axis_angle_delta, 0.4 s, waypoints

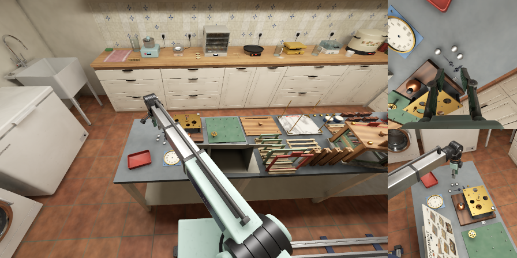R 757 396 149, 0 0 -100, 62 78 0, 36. Base. Head -2 48. Camera 34 167 900, 67 -3 -74, -4 -100 0

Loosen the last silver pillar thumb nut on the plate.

position: 5.8 -10.1 2.6; rotation: 0.00 0.01 -1.00 41.6
